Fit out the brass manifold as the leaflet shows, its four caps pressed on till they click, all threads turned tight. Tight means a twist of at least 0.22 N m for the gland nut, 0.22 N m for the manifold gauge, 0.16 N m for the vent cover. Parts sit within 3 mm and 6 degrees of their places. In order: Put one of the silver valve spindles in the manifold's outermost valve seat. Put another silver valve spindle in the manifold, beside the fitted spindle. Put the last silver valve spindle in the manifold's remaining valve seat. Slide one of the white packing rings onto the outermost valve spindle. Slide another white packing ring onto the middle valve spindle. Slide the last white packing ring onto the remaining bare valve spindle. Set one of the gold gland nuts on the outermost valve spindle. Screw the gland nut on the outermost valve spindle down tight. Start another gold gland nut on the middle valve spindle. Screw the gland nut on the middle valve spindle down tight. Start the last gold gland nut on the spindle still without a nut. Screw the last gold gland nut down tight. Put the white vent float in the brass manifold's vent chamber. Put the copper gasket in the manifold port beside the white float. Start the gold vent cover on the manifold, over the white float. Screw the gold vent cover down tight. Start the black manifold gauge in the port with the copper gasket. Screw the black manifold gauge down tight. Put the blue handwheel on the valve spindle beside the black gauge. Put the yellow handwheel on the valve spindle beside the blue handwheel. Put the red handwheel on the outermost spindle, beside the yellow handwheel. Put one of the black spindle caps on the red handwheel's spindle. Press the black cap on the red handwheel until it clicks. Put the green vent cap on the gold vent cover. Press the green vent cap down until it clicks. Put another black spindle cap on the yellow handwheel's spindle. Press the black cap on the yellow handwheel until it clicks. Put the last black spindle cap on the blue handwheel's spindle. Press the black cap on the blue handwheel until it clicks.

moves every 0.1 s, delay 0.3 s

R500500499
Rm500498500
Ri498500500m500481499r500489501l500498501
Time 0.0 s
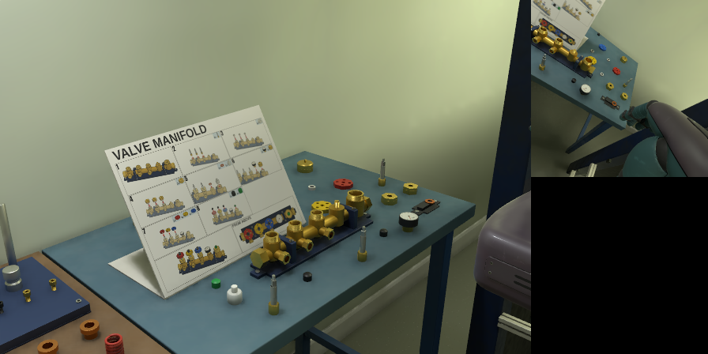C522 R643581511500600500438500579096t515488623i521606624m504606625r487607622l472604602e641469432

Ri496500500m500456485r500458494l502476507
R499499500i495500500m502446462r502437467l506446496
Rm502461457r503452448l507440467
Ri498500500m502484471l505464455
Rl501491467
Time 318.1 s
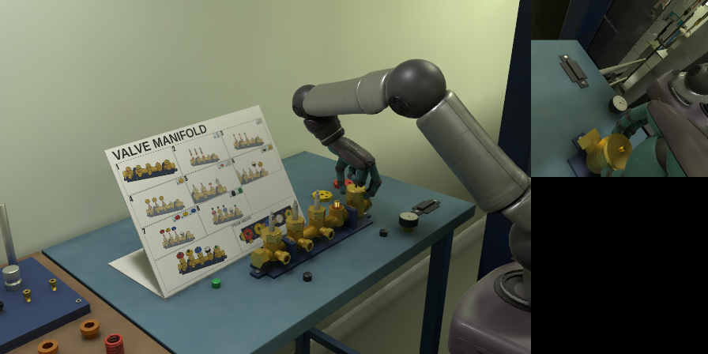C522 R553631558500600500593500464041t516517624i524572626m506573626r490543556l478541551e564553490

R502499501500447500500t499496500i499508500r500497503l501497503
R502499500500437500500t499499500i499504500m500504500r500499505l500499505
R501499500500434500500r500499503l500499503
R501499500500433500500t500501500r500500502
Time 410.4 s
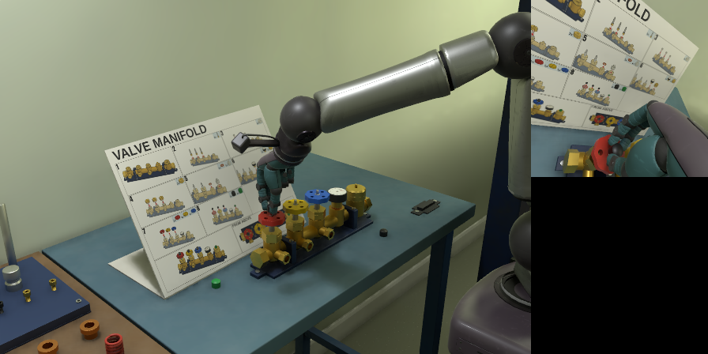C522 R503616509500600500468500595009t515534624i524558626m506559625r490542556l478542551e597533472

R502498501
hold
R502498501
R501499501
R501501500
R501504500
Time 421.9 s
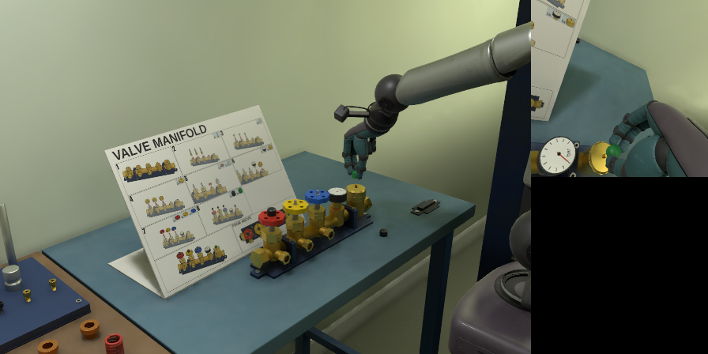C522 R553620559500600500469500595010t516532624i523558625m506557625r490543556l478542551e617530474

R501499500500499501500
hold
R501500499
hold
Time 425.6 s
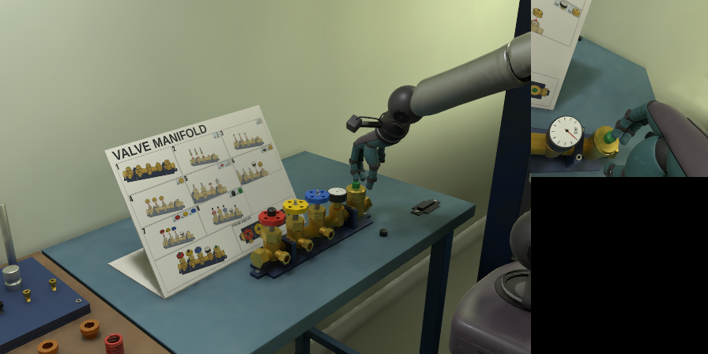C522 R557622553498600501468498595031t515524624i524571626m506569625r490540566l479539560e623530470

R501481500i500500499
R501488500
hold
hold
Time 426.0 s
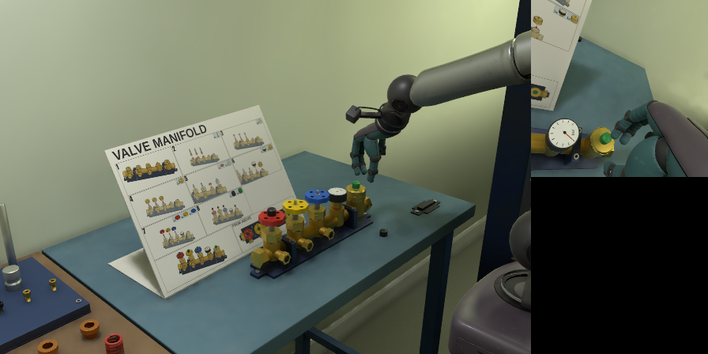C522 R557616553500600500468500595029t515524624i524568626m506569625r490540566l479539560e625530468

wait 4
R501501500
hold
hold
hold
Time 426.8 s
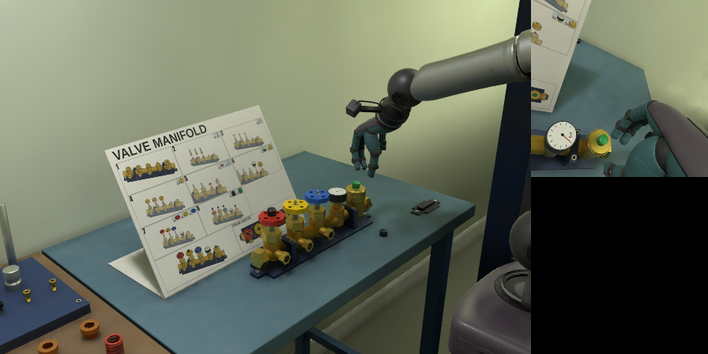C522 R557615553500600500468500595030t515524624i524569625m506570625r490540566l479539560e626530468

Ri500501500
Rt500496501i500506502m500496498
Rt500485502i498518503m499483486
Rt500474501i495526501m499477470
Rt500472498i495528497m500481460
Rt500479496i494518495m501492467
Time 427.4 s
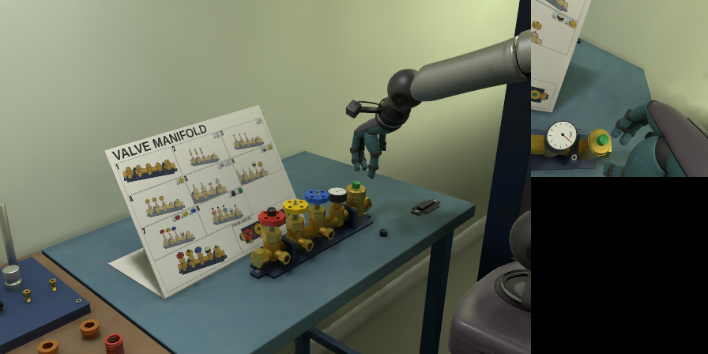C522 R557615553500600500468500595036t515519626i523577628m506562620r490540566l479539560e625530468

Rm501498484
Rm501499494
Rm500500497
hold
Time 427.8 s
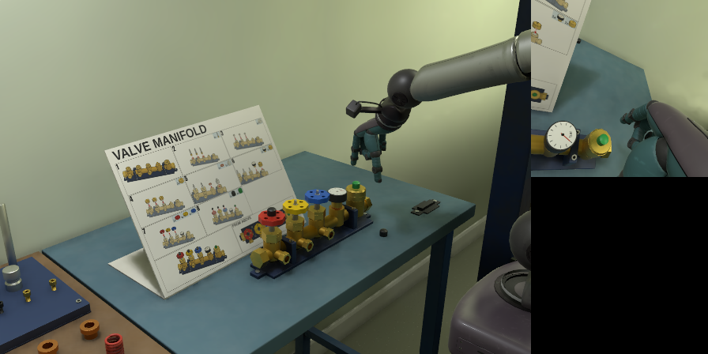C522 R557615553500600500468500595068t515489623i516602625m506543577r490540566l479539560e625530468

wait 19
R493500509501495497500t500510502i499495501
R485501518501489495500t500518501i499489500
R475502530502483492500t500516501
R468503537503478491500t500511500i500494499
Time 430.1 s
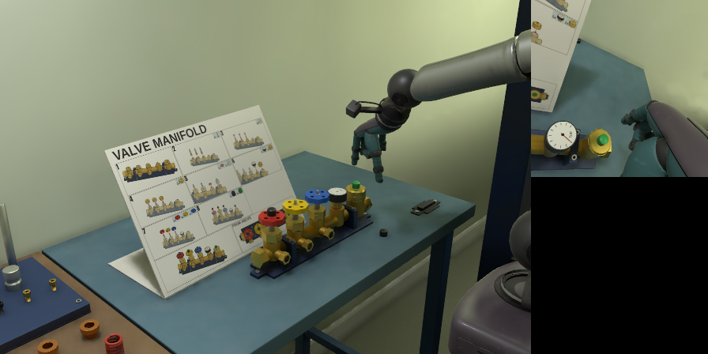C522 R557615553500600500468500595069t515488623i516601625m506543575r490540566l479539560e625530468

R462505543505473490500t500513500i500491499
R459508547508470489500t500513500i500489500
R458512549510468491500t500511500i500489500
R459514549512467492500t500509500i500488500
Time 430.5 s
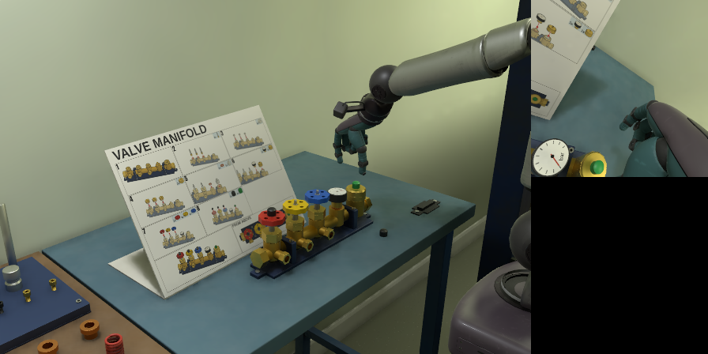C522 R547616565511599504445502584040t515510624i515587626m506543575r490540566l479539560e611531478

R460517548513466495500t500498500i500498500
R460518547515466496500t501504499i501494499m500500498r500500498l500501499
R458519545515465498500t500503500i500494500m500501500r500500499l500501500
R455519543516466499500i500495500
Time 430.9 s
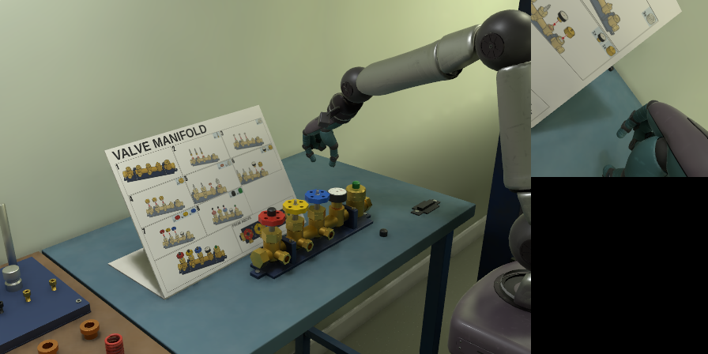C522 R532621583517596522417501556023t515521625i515574626m506543574r490540566l479539560e598536494

R453519539516466501500t500499500i499500500m500500501r500500501
R450518535517467502500t500504499i500496499m500499500r500499500
R448518531517468503500t500499500i500499500r500500501l500499500
R446518528518470503500t500504500i500496500m500500499r500500499
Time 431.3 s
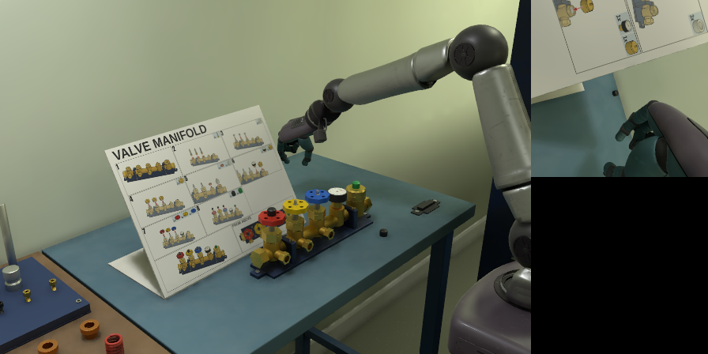C522 R516628599506590544402498518018t515523624i515570625m506544574r490540566l479540560e597546515

R445518524518472504500t501507499i501493499m500500497r500500497l500500498
R444518520517475503500t500499500i500501500m500501501r500501500l501500500
R448517515516481503500t500498501r500500501
R453516510514486502500m500500502
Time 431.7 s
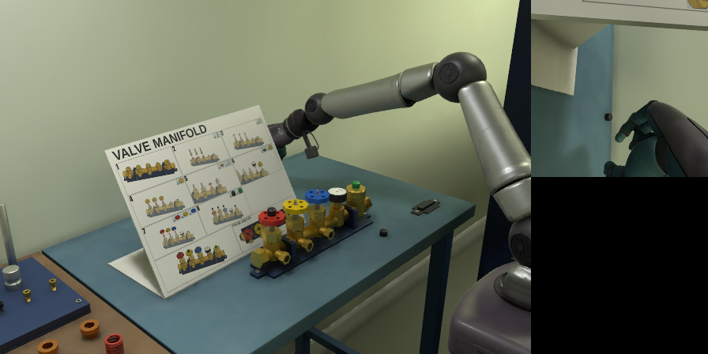C522 R499633609488580558401496485014t515526624i515567625m506543573r490540566l478539560e597559531

R463513506512491502500
R472509503509494501500
R484505501
hold
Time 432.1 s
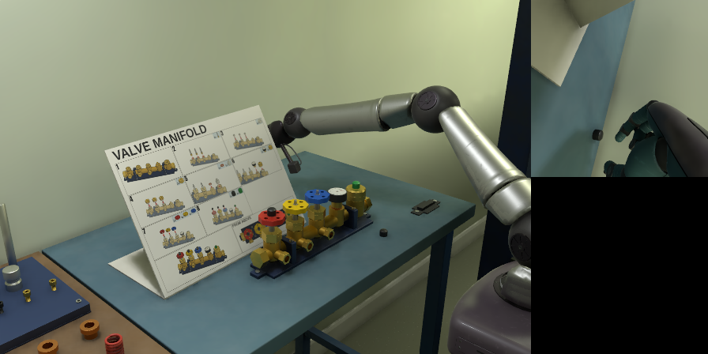C522 R479640616471568568408499461016t515525625i515569625m506543574r490540566l479539560e588581543

hold
hold
hold
hold
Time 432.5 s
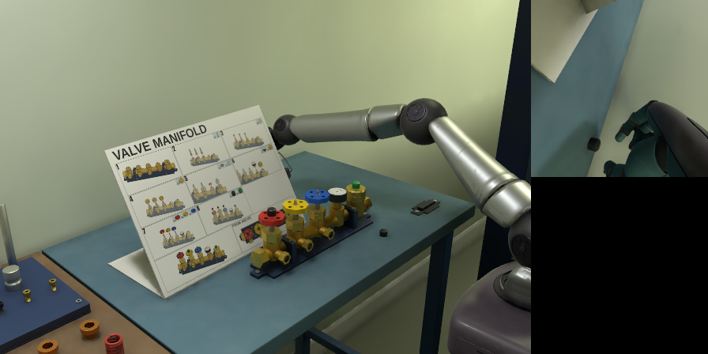C522 R474641616469564570409500459016t515525625i515569625m506543574r490540566l479539560e585585544

hold
R501498499
R500498498
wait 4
R502507500
R503516500
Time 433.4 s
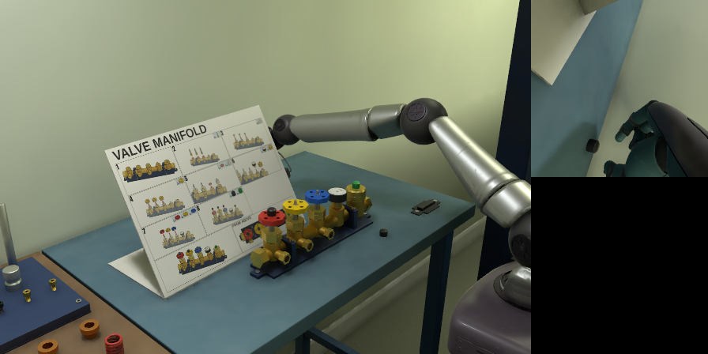C522 R474641616469564570409500459016t515525625i515569625m506543574r490540566l479539560e585585544

R503521500
R502519500
R501512499
hold
hold
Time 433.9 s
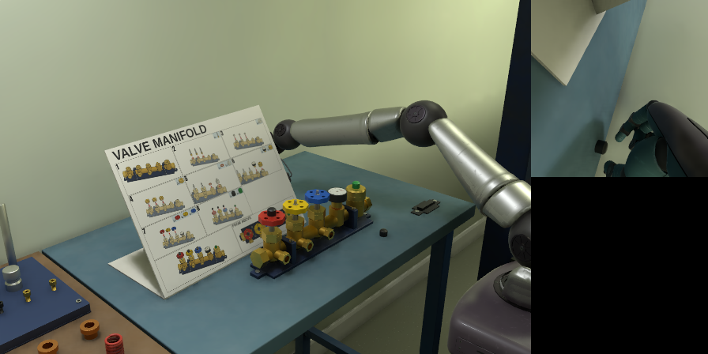C522 R475646616469564570409500459016t515525625i515569625m506543574r490540566l479539560e586588545

hold
Rt500507499i500496500
hold
Rt500506500i500496500
Rt500503500i500496500
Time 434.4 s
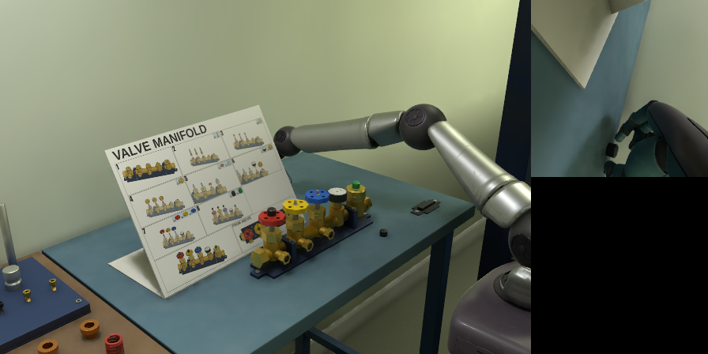C522 R475648616469564570409500459015t515525625i515568625m506543574r490540566l479539560e586589545

Rt500503500i500496500
Rt500504500i500495500
Rt500502499i500498499
Rt501506498i501494498m500500498r500500499l500500499
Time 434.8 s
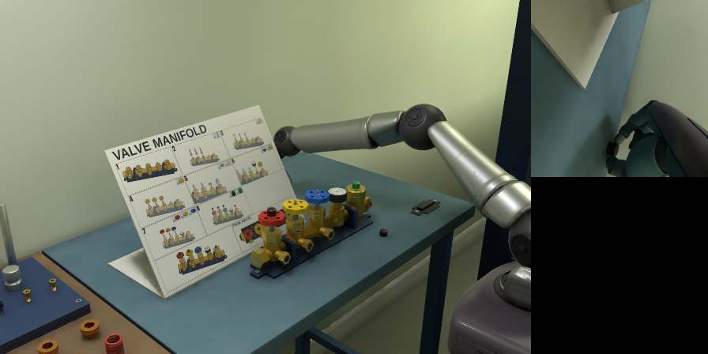C522 R475648616469564570409500459006t515532624i516564625m506543574r490540566l479539560e586589545

Rt501510497i502490497m500500497r500500497l500500497
Rt501511497m500500497
R501498500t501511497i501490497m500500497r500500497l501500497
R501492500m500500497r500500497
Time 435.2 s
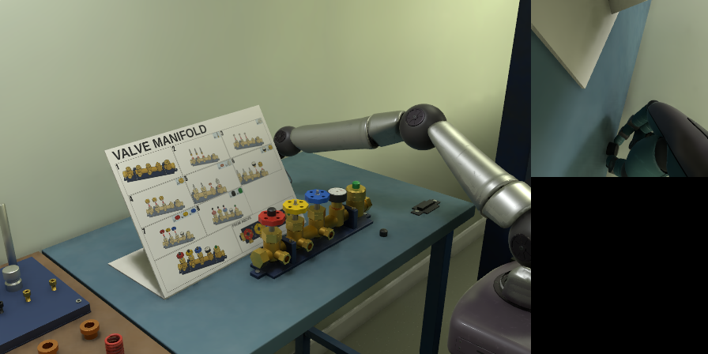C522 R475648616469564570409500459004t515533624i516562625m506543573r490540565l479539559e586589545

R501485499i501489497m500500497r500500497l501501498
R505477498500499500500m500500497r500500497l500500498
R510474496499498500500
R521472493497498501500m500500497r500501497l500500498
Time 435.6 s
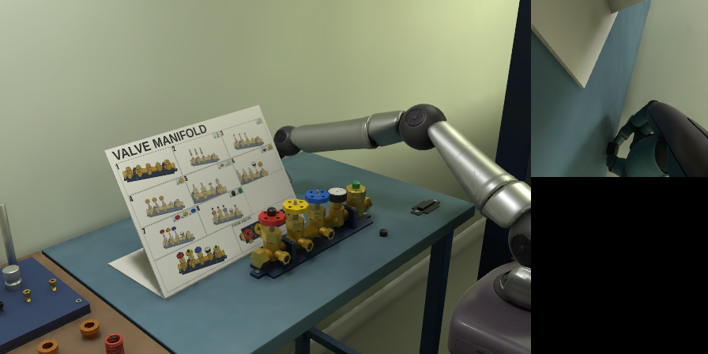C522 R475647616469565570409500459004t515534624i515562625m506544569r490540561l479539555e586588545

R532471489495497501500
R543470486494495501500m500500497l500501498
R551470483493494501500
R556472481491494501500m500501498r499501499l500501499
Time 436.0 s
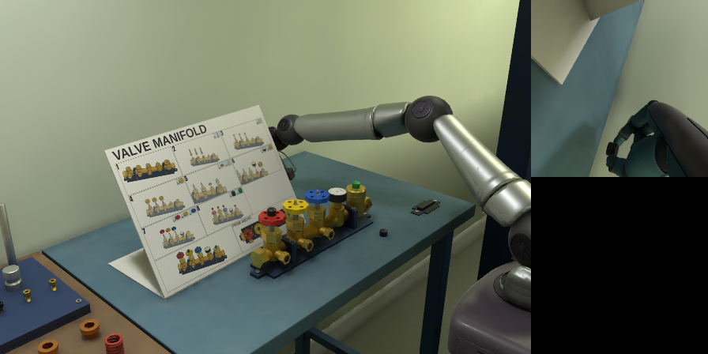C522 R477640615468565569409499458004t515534624i515561625m506544566r491540558l479539553e589583545

R557472479490495500500
R556472477490496500500e549472487
R554472474490498499500r500502499l500501499
R550472468491503498500
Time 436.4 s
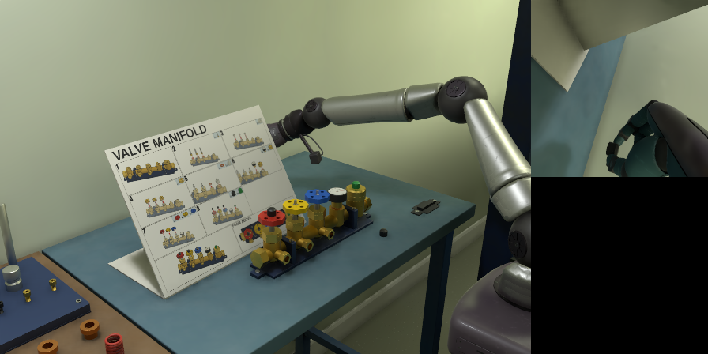C522 R493630609463570561412495453004t515534624i515561625m507544563r490541557l479540551e607573545

R545472462492507496500
R536474457494512495500
R527476454496515494500
R516480451498518494500
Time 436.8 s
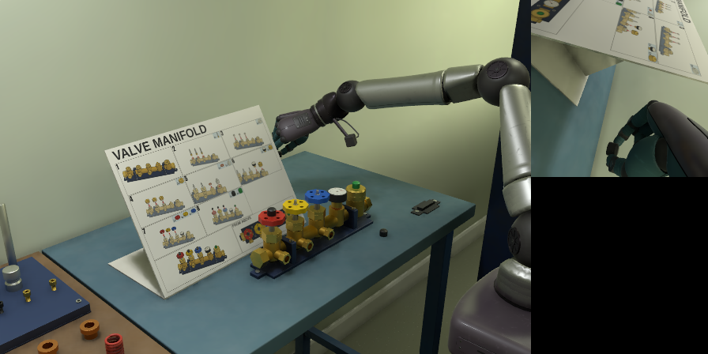C522 R512621600462576552413490452004t515534624i515561625m507545563r490543556l478542551e624562538

R507484449499519493500
R500487447500521493500
R495488446501521494500
R493489448502520495500e474479432
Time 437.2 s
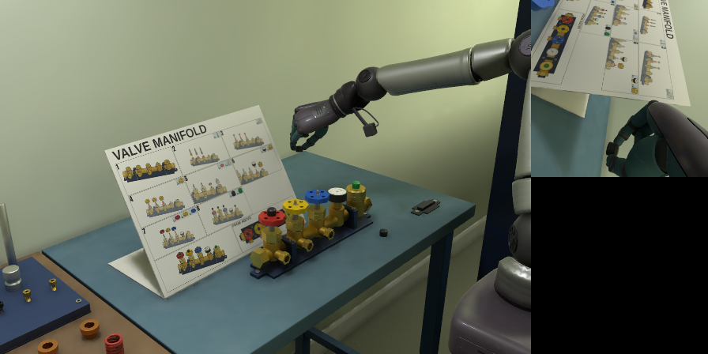C522 R524612583478581554405494470004t515534624i515561625m507545563r490543556l478542550e626540512

R492490450502519496500e484488446
R492493452503518497500e490493458
R492495452505517498500
R492496452507516499500
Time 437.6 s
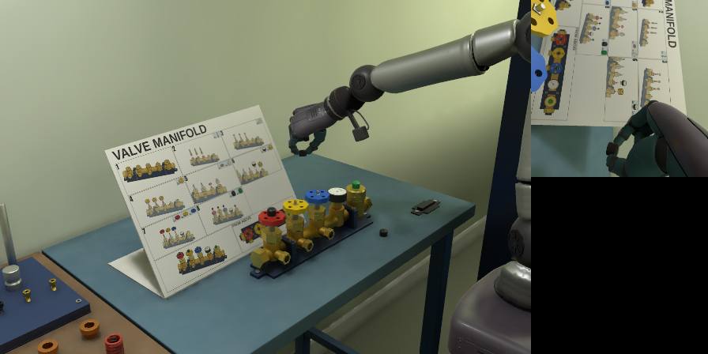C522 R522608564498582558400502494004t515534624i515561625m507545563r490543556l478542550e616532488

R491498448509515500500
R490499444511516500500
R489501443512515500500
R489503447512514500500
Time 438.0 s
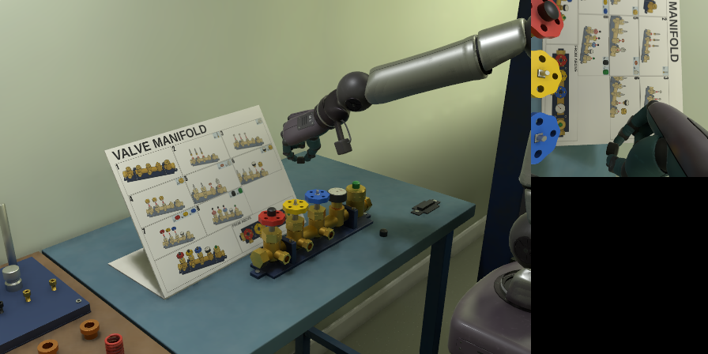C522 R520607548512578561401504514004t515534624i515561625m507545563r490543556l478542550e615530478

R491508455510512500500
R494511463508510499500
R496515475505507499500
R499517486503504499500
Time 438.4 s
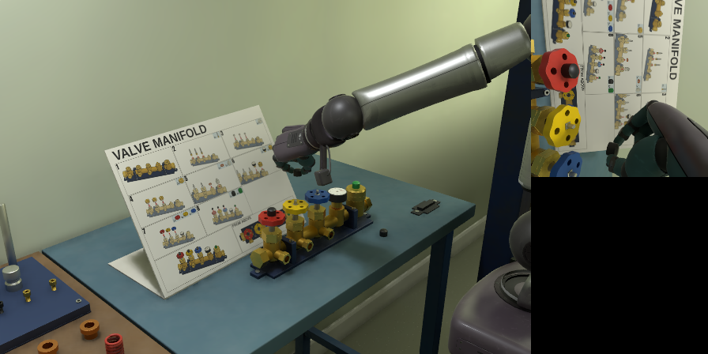C522 R517607531522570568404502529004t515534624i515561625m507545563r490543556l478542550e612531478

R500514494
R501508498
hold
hold
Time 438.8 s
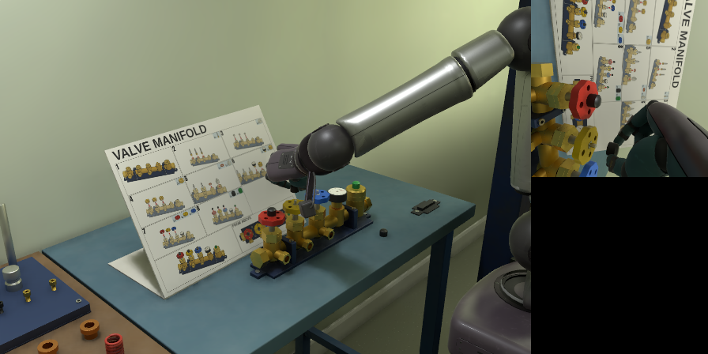C522 R515612521530565570408500539004t515534624i515561625m507545563r490543556l478542550e603532480

hold
hold
hold
R502500501
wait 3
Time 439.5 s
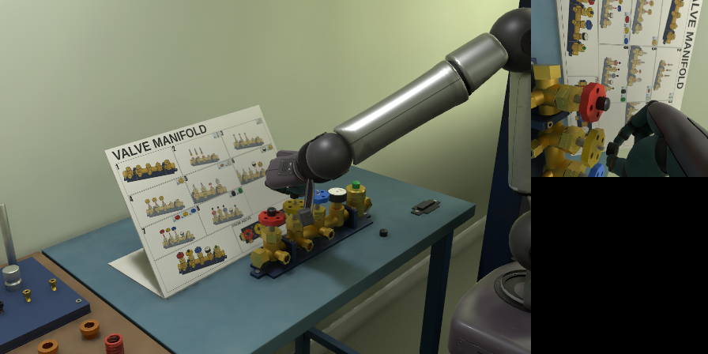C522 R515614520530564571408500539004t515534624i515561625m507545563r490543556l478542550e602533480

hold
R502499501
R503500501
R503501502
R503503501
R502504501
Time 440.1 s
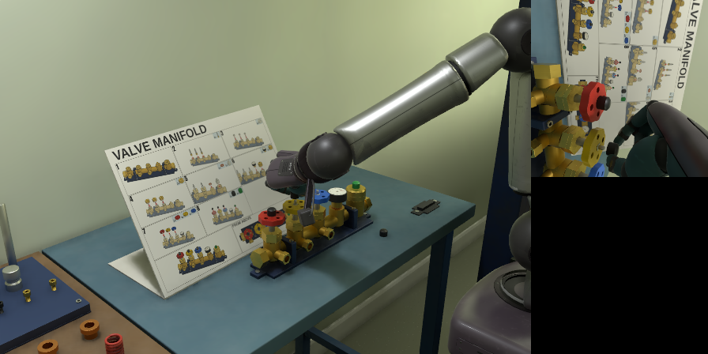C522 R515614521530564571408500539004t515534624i515561625m507545563r490543556l478542550e602533480

R501505500
R501505500
R501506500
R501506500
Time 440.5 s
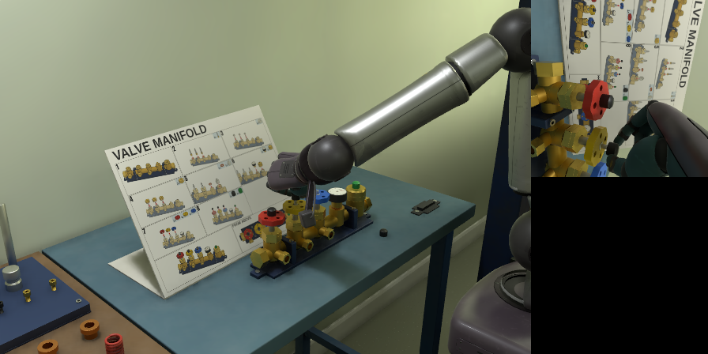C522 R515616521530564571408500539004t515534624i515561625m507545563r490543556l478542550e601533481

R501499500
hold
hold
hold
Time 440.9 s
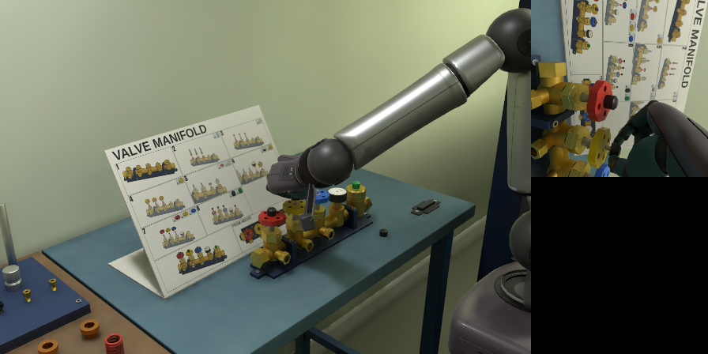C522 R515617521530564571408500539004t513534624i515562625m507545563r490543556l478542550e600533481

R502499500
hold
hold
R501498499
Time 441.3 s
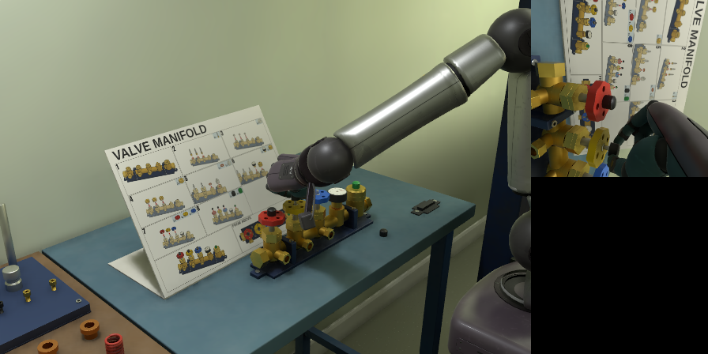C522 R515616521530564571408500539004t514534624i515562625m507545563r490543556l478542550e601533481

hold
hold
hold
R501501500
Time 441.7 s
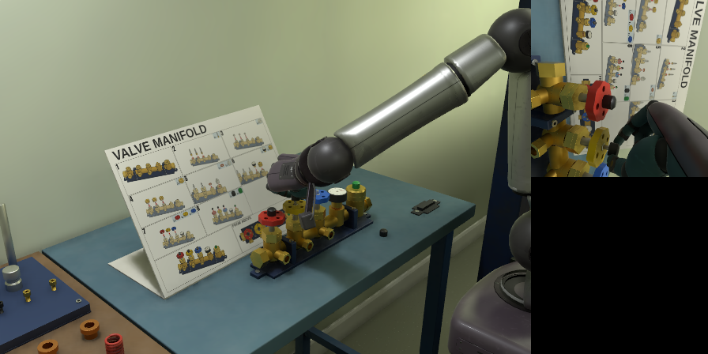C522 R515616521530564571408500539004t515534624i515562625m507545563r490543556l478542550e601533481

R501503500
R501505500
R502506500
R502506500
R501505500
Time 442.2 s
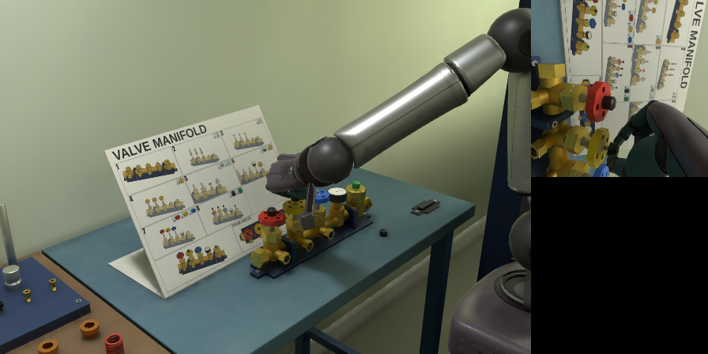C522 R515617521530564571408500539004t515534624i515561625m507545563r490543556l478542550e600533481

R501504501
hold
hold
R501499500
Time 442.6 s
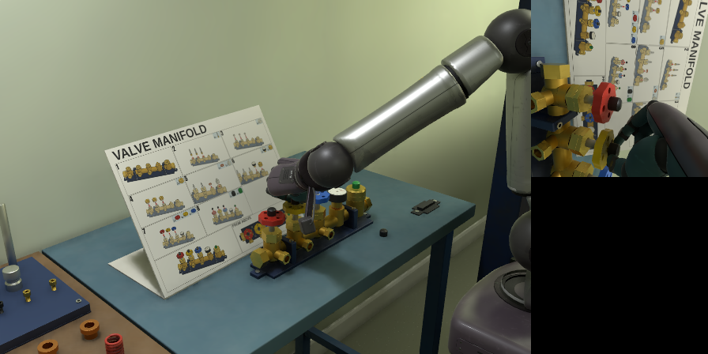C522 R515618521530564571408500539004t514534624i515561625m507545563r490543556l478542550e599533481

hold
hold
R502500501
hold
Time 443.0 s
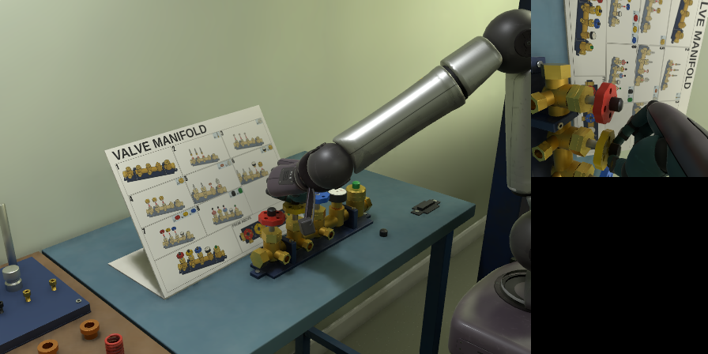C522 R515618521530564571408500539004t514534624i515561625m507545563r490543556l478542550e599533481

hold
Rt502507498i501494498
Rt500501500i500499500
R502499501t500498500i500502500
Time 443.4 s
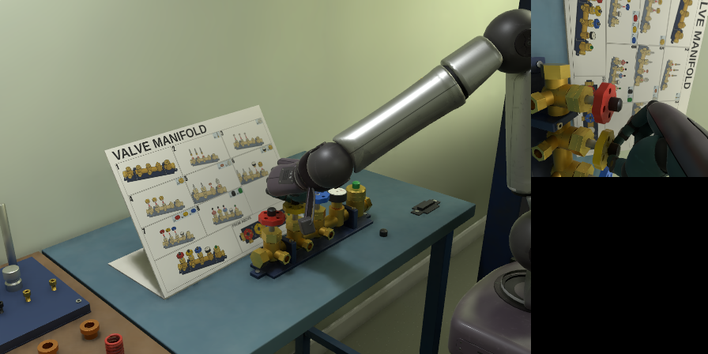C522 R515618521530564571408500539004t514534624i515561625m507545563r490543556l478542550e600533481

Rt500496500i500504500
Rt500492500i500507500m500500502r500499501l500499501
R501499500r500499502l500499503
Rm500498507r500498506l501498506
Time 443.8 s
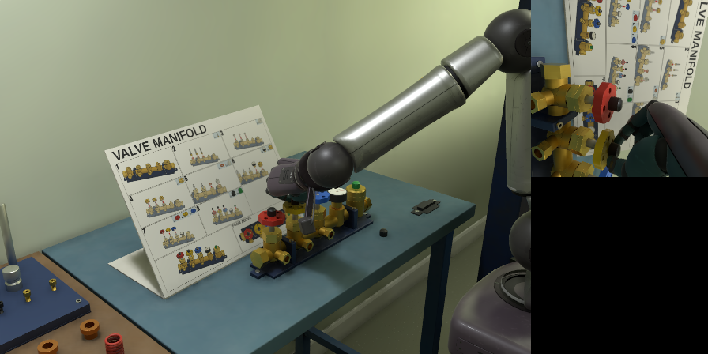C522 R515618521530564571408500539006t514532624i515562626m507545563r490543556l478542550e600533481

Rt501499500m500498508r500499504l500500504
Rm500499507r500499506l500500502
R501496500m500500502r500499505l500500502
R502493500498500501500m500501502
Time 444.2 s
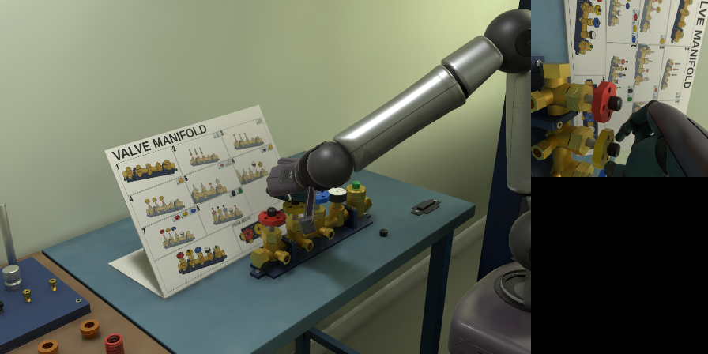C522 R515618521530564571408500539016t514525624i515569626m507543568r490541560l478540555e600533481

R502490501492500504500r500500502
R503489502486500506500l501500502
R503491503482500508500
R502494503481500508500
